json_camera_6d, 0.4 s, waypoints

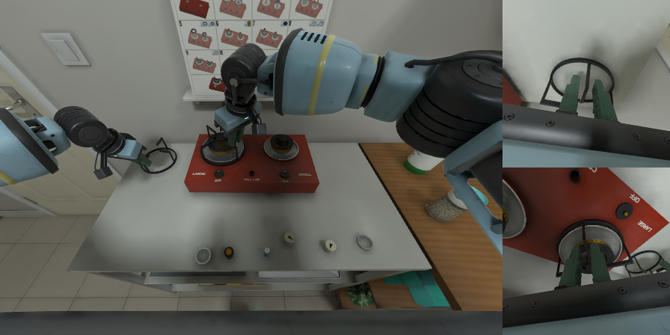R -48 -80 497, -18 49 86, -71 54 -45, 14. L -363 -18 575, 6 34 94, -98 -14 11, 20. Base. Head 0 50. Camera 483, 0 -64 -76
{"right": {"position": [-0.048, -0.080, 0.497], "rotation": [0.680, 0.688, -0.252, -0.711, 0.537, -0.453], "gripper": 0.014}, "left": {"position": [-0.363, -0.018, 0.575], "rotation": [-0.166, 0.929, -0.331, -0.984, -0.135, 0.115], "gripper": 0.020}, "base": [0.000, 0.000, 0.000], "head": [-0.001, 0.870]}

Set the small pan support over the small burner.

{"right": {"position": [-0.040, -0.074, 0.495], "rotation": [0.675, 0.688, -0.264, -0.717, 0.530, -0.452], "gripper": 0.052}, "left": {"position": [-0.363, -0.018, 0.575], "rotation": [-0.174, 0.928, -0.331, -0.983, -0.142, 0.120], "gripper": 0.000}, "base": [0.000, 0.000, 0.000], "head": [-0.001, 0.868]}
